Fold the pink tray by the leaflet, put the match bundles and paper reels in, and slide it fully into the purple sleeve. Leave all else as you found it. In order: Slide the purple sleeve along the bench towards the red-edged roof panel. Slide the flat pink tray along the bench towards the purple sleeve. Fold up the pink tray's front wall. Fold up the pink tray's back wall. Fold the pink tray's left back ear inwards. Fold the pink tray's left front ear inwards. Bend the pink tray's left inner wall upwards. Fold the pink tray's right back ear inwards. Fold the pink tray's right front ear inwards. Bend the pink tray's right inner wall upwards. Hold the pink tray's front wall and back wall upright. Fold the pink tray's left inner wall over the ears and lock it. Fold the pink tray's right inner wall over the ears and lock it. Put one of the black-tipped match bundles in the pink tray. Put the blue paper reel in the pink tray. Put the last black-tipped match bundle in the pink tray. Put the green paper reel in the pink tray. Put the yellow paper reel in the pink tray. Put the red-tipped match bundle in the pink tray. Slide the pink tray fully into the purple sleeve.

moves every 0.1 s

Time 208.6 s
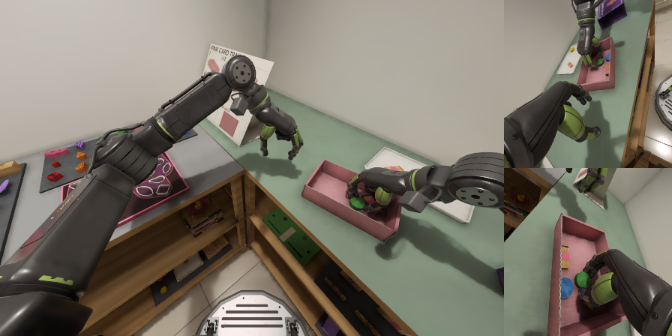C545 R572597311500600500462500593028t515526624i524571625m506566625r490543556l478542551e633551232 L518577340501600498401501514056t515489625i524418625m507417625r490460566l478461560e435558311 E500545

hold
hold
hold
hold
R500498500
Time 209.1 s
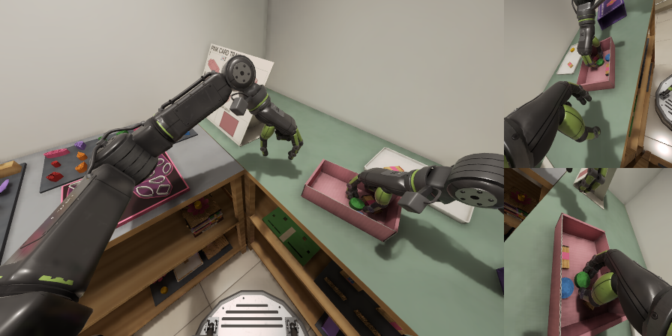C545 R572597311500600500462500593028t515526624i524571625m506566625r490543556l478542551e633551232 L518577340501600498401502514056t515489625i524418625m507417625r490460566l478461560e435558311 E500545

hold
R499499500
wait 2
Rt500507498i499494499m500498499
Rt500502500i500498500m500499500
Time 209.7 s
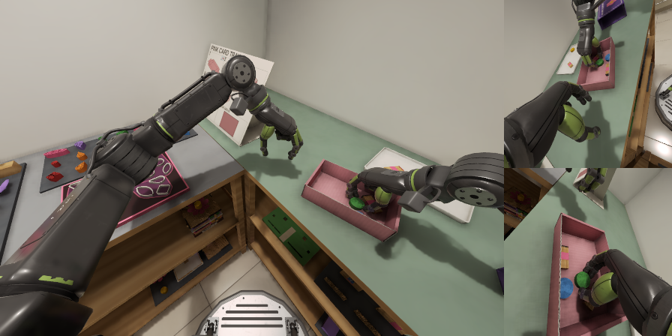C545 R573597312500600500462500593028t515526624i523571625m506566625r490543556l478542551e633551233 L518577340501600498401502514056t515489625i524418625m507417625r490460566l478461560e435558311 E500545

Rt500499500i500501500m500501500
Rt500497500i500503500m500504500
Rt500496500i500505500m500505500
hold
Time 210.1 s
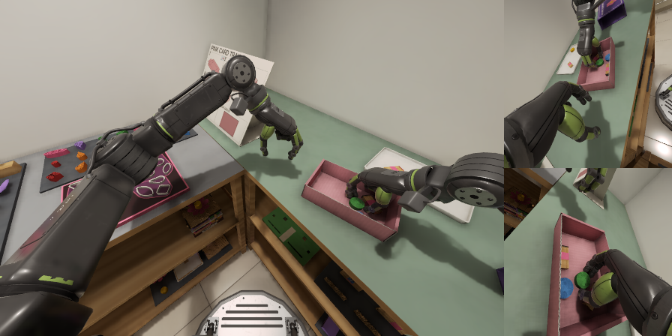C545 R572597312500600500462500593033t514523624i524573625m506569625r490543556l478542551e633551233 L518577340501600498401502514056t515489625i524418625m507417625r490460566l478461560e435558311 E500545

Rt501496500i500501500m500505500r500500503l500499503
Rr500499504
R499496499r500498507l501498506
R499482499l500499503
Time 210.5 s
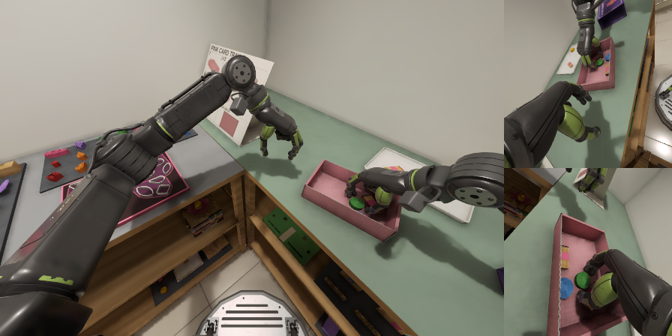C545 R572597312500600500462500593041t515519624i524575625m506575625r490541560l478540554e633551233 L518577340501600498401502514056t515489625i524418625m507417625r490460566l478461560e435558311 E500545

R502468500t500499500m500501500r500500503
R515463502500501500500i500501500r500500502l500500502
R529465505t500498500m500502500r500500502
R542478508500501500500e501496483
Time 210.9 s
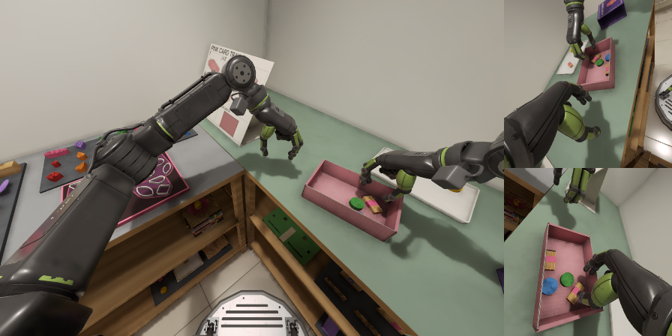C545 R579582313500600500463500593042t515518624i524576625m506576625r490541564l478540557e633550231 L518577340501600498401502514056t515489625i524418625m507417625r490460566l478461560e436558311 E500545

R550493510500502500500i500501500r500500502l501500502e500498482
R553500511e499497485
R554501511500502499500t500499500i500501500m500501500
R553501510i500501500l500499501
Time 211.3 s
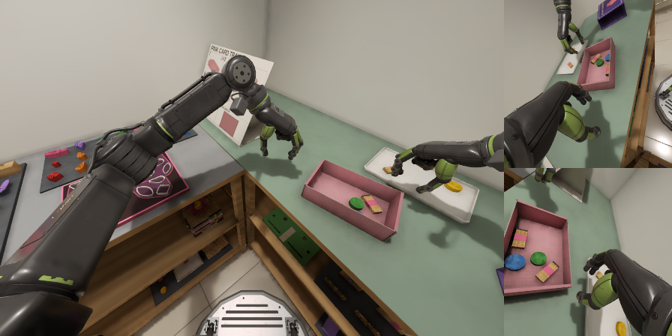C545 R602581318499600500466500594045t515517624i524577625m506577625r490541566l479540559e633549225 L518577340501600498401502514056t515489625i524418625m507417625r490460566l478461560e435558311 E500545

R553501510500502499500t500498500i500502500
R553501511i500501500
R553501511500501499500i500501500m500501500
R553501510500502499500i500501500
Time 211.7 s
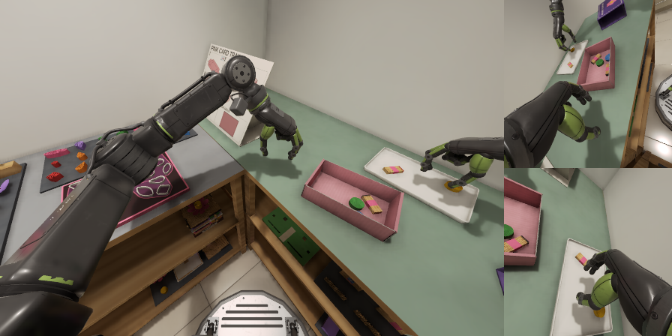C545 R626582323500600500467500595047t515515624i524578625m506578625r490541566l478539560e633549228 L518577340501600498401502514056t515489625i524418625m507417625r490460566l478461560e435558311 E500545

R552501510t500499500m500502500
R548501509501502500500
R540500508
R523499504500501499500
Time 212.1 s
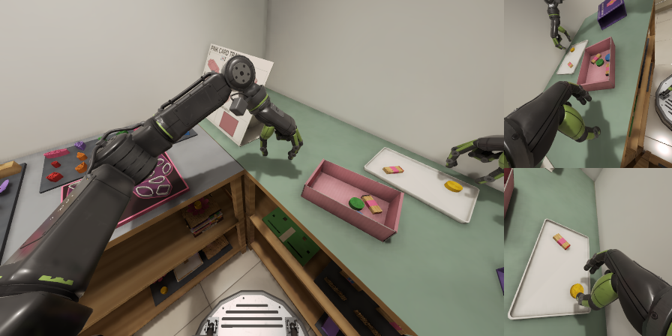C545 R647584327499600500470499595049t515515624i524579625m506580625r490541566l478539560e633552236 L518577340501600498401502514056t515489625i524418625m507417625r490460566l478461560e435558311 E500545

hold
R499498499
hold
hold
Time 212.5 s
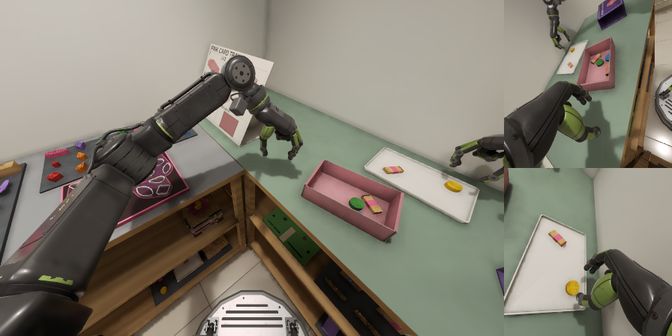C545 R649584328500600500470500595049t515515624i524579625m506580625r490541566l478539560e633552237 L518577340501600498401502514056t515489625i524418625m507417625r490460566l478461560e435558311 E500545

hold
R501513499
R502527498
R501529498
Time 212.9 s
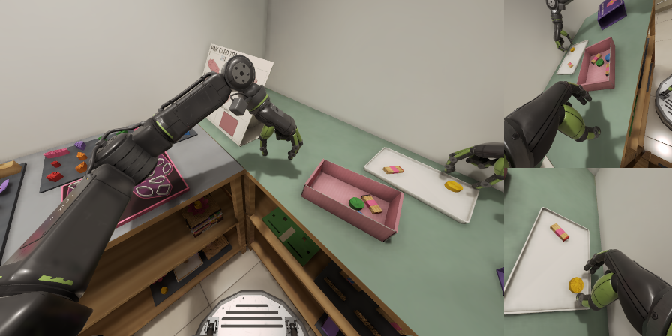C545 R650592327500600500470500595050t515515624i524579625m506580625r490541566l478539560e633552236 L518577340501600498401502514056t515489625i524418625m507417625r490460566l478461560e435558311 E500545

R500523499
R499513499
hold
hold
Rt500506500i500494500m500495500
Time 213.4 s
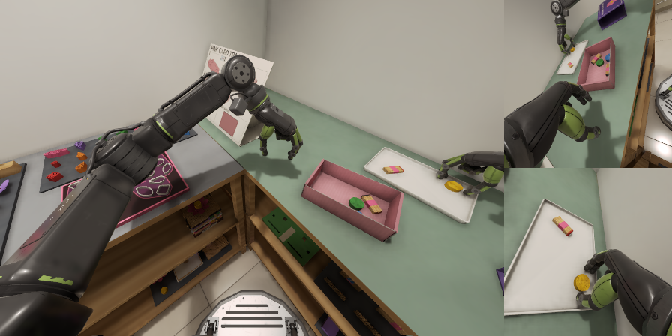C545 R650597327500600500470500595050t515515624i524579625m506580625r490541566l478539560e633552235 L518577340501600498401502514056t515489625i524418625m507417625r490460566l478461560e435558311 E500545

Rt500512500i500488500m500489500
Rm500489500
Rt500502500i500499500m500499500l500500499
Rt501505499i499499499m500500499r500500498l500501498
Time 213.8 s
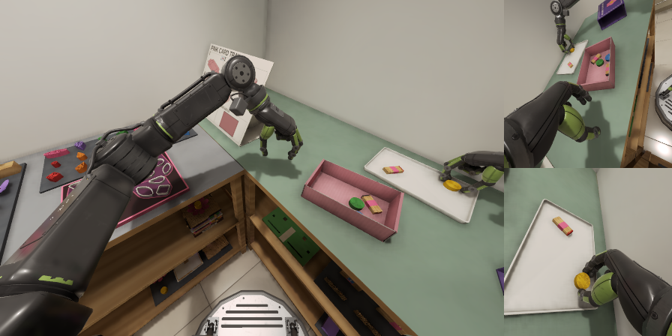C545 R650597327500600500470500595032t515523624i524570626m506570625r490541566l478539560e633552235 L518577340501600498401502514056t515489625i524418625m507417625r490460566l478461560e435558311 E500545

Rt501509498i499496499m500499499r500500497l501500497
Rr500500497l501501497
Rt501509499i500493499m500496500r500500497
Rr500500497l501501498
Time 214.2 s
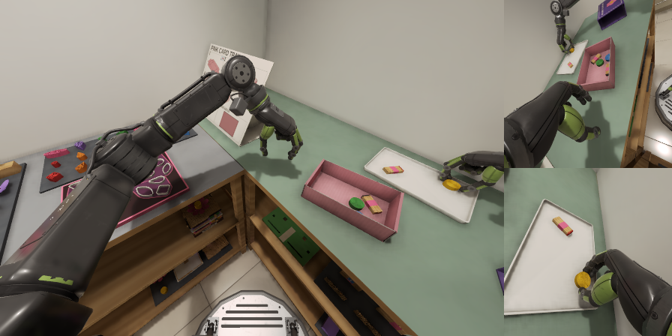C545 R650597327500600500470500595029t515526624i524571625m506569624r490541563l479540556e633552235 L518577340501600498401502514056t515489625i524418625m507417625r490460566l478461560e435558311 E500545

Ri499491499m500497500r500500497l500500498
Rt501510498i499491498m500497499r500500497l500500498
R498496499i499490498m500497499l500500498
R495485499r500501497l500501498
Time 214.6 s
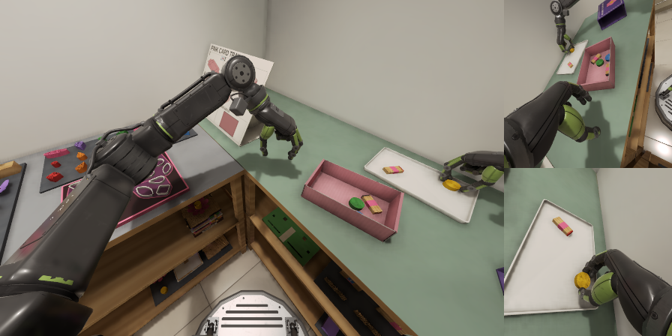C545 R650596327500600500470500595028t514526624i524570626m506567624r490541560l479540554e633552235 L518577340501600498401502514056t515489625i524418625m507417625r490460566l478461560e435558311 E500545

R490472498
R479465496500499500500
R467466495500498500500t502511497r500501498l500501498
R457476494
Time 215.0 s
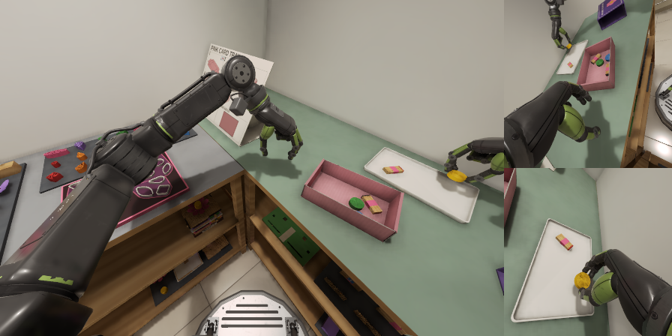C545 R641584326500600500469500595028t514526624i525570626m506567624r490542557l478541552e633551233 L518577340501600498401502514056t515489625i524418625m507417625r490460566l478461560e435558311 E500545

R452487493500499500500
R449495492500499500500
R449498492500498500500
R448499493e501502496
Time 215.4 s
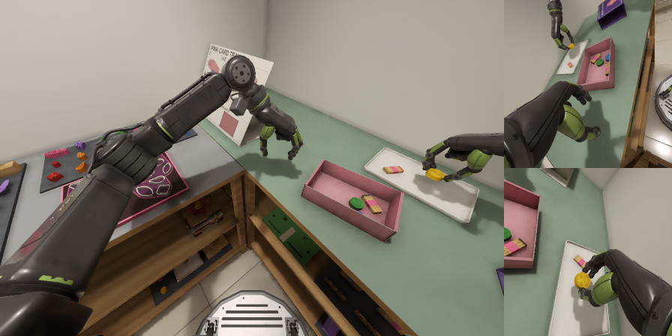C545 R620580323501600500467500594028t514526624i525570626m506567624r490542556l478542551e633549228 L518577340501600498401502514056t515489625i524418625m507417625r490460566l478461560e435558311 E500545

R449499493500499501500
R449498493500499501500
R448499492500498501500
R448499492
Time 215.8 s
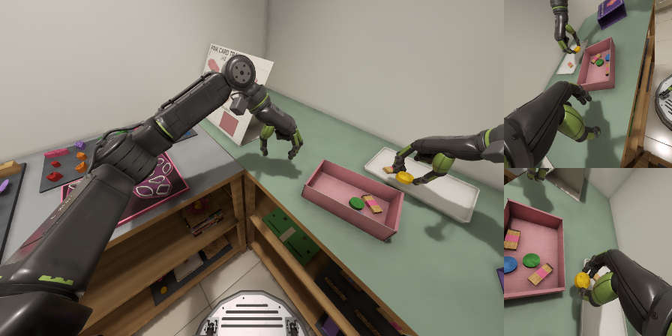C545 R597580320500600500465500594028t514526624i525570626m506567624r490542556l478542551e633550230 L518577340501600498401502514056t515489625i524418625m507417625r490460566l478461560e435558311 E500545

R449499493500499500500
R449499493500499500500t503511498i498491498r499501500
R449500493500499501500
R451504493500499501500
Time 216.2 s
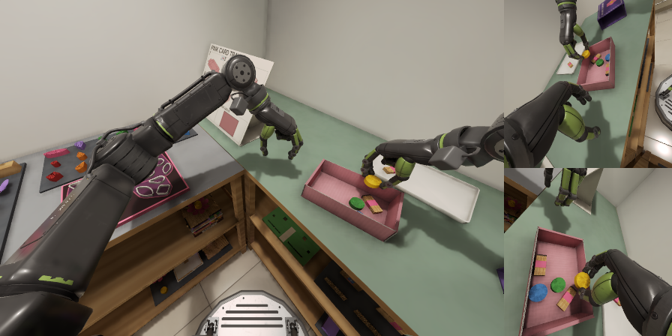C545 R575581318500600500464500593028t515525624i524570626m506567624r490543556l478542551e633553240 L518577340501600498401502514056t515489625i524418625m507417625r490460566l478461560e435558311 E500545

R457511494
R473524495500499500500
R489534497
R497531498
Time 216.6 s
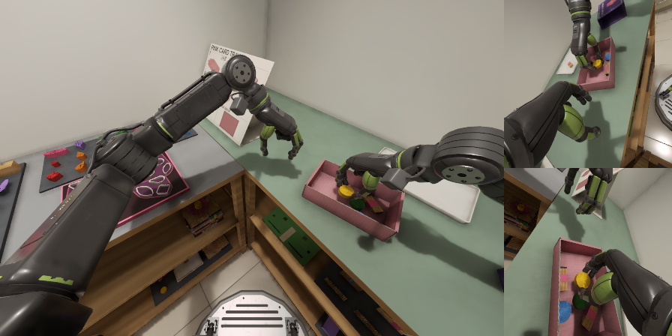C545 R563591316500600500463500593028t515525624i524570626m506567624r490543556l478542551e632557247 L519577340501600498401502514056t515489625i524418625m507417625r490460566l478461560e436558311 E500545

R499522499
R500511500
hold
R499499499
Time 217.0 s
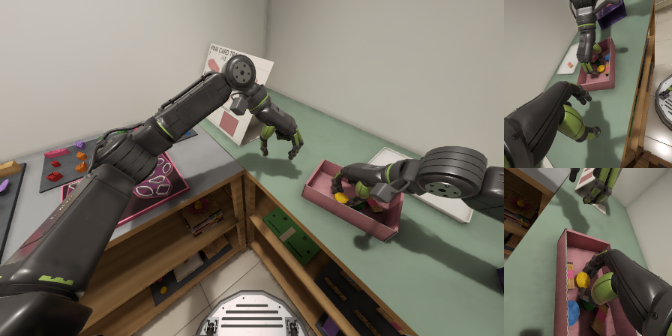C545 R563597316500600500463500593028t515525624i524570626m506567624r490543556l478542551e632557246 L519577340501600498401502514056t515489625i524418625m507417625r490460566l478461560e436558311 E500545

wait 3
Rt501507499i499494499m500499500
Rt500502500i500499500
Rt500499500i500502500m500502500
Rt500497500i500504500m500504500
Rt500494500i500505500m500506500r500500501l500500501
Rt500494500m500506501r500499502l500499504
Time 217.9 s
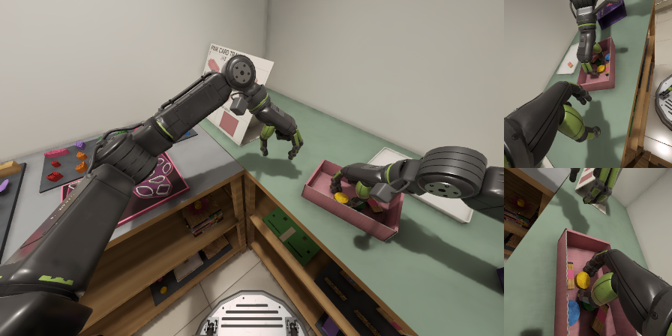C545 R563597316500600500463500593038t515521624i524575626m506572624r490543557l478542551e632557246 L518577340501600498401502514056t515489625i524418625m507417625r490460566l478461560e435558311 E500545

Rt500496500i500501500r500498506l500499503
Rr500499504l501498505
R499494499m500501500l500500503
R499482499r500498503l500500503
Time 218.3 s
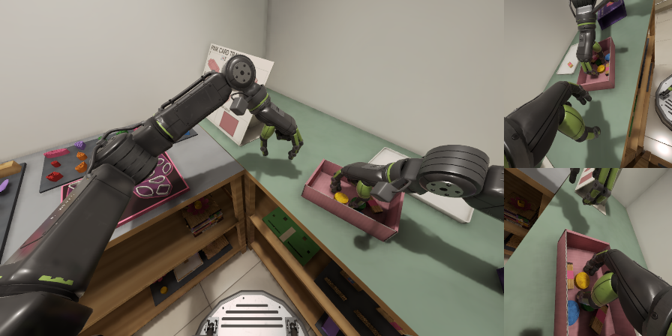C545 R563595316500600500463500593042t515518624i524575626m506575625r490541561l478540556e632557246 L518577340501600498401502514056t515489625i524418625m507417625r490460566l478461560e435558311 E500545

R503470501r500498503l500500502
R512463506500502500500r500499503
R522465512500505500500t500501500i500499500l501500501
R533479518500507500500r500501502l501500501
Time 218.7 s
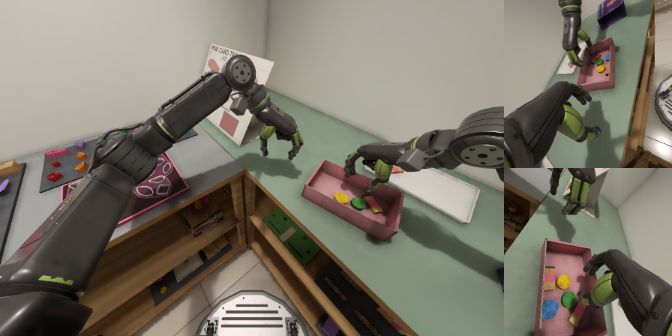C545 R570581320500600500467500594041t515518624i524575626m506575625r490540565l478540558e632556247 L519577340501600498401502514056t515489625i524418625m507417625r490460566l478461560e436558311 E500545

R541493522500508500500m500499500
R544500524500508499500l500499501
R543501524500507499500t500501500
R543501524501507500500
